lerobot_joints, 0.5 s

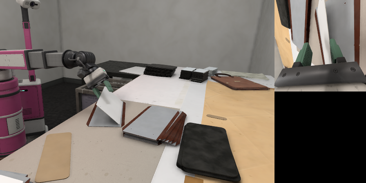R joints -36 96 102 104 -9 -53 71, 649 497 100, 62 30 -73, -33 -74 -59, 47. Camera 1484 242 377, -86 43 -29, 44 90 4
{"j1.pos": -36.4, "j2.pos": 95.9, "j3.pos": 101.9, "j4.pos": 103.8, "j5.pos": -8.6, "j6.pos": -53.2, "j7.pos": 71.3, "grip.pos": 50}

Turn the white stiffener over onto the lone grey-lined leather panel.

{"j1.pos": -36.1, "j2.pos": 93.0, "j3.pos": 96.9, "j4.pos": 98.7, "j5.pos": -10.9, "j6.pos": -55.5, "j7.pos": 70.2, "grip.pos": 50}
